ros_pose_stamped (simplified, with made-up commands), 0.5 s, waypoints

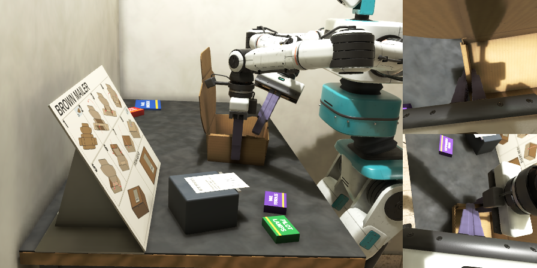R 407 225 949, 44 39 -81, 89 -34 31, 0. L 462 228 877, 1 0 -100, -18 -98 0, 9. Camera 624 1323 1282, -6 -95 -30, -100 4 4
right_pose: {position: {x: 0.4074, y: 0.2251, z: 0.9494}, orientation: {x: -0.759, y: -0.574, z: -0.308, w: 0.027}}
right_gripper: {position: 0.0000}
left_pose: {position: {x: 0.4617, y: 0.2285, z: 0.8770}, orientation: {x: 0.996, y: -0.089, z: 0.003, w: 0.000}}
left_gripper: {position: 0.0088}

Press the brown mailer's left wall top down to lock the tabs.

right_pose: {position: {x: 0.4082, y: 0.2254, z: 0.9187}, orientation: {x: -0.759, y: -0.574, z: -0.307, w: 0.026}}
left_pose: {position: {x: 0.4624, y: 0.2276, z: 0.8750}, orientation: {x: 0.996, y: -0.089, z: 0.003, w: 0.000}}
left_gripper: {position: 0.0239}
